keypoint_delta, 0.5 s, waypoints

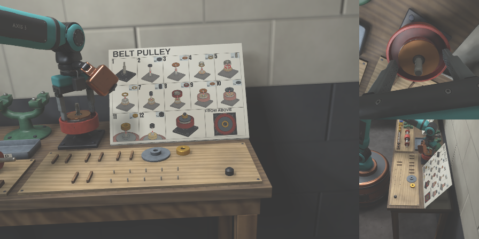R -326 329 953, 0 100 0, 71 0 70, 82. Camera 418, -2 36 93, 100 5 0

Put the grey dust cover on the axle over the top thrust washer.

R500450500501500499499500501
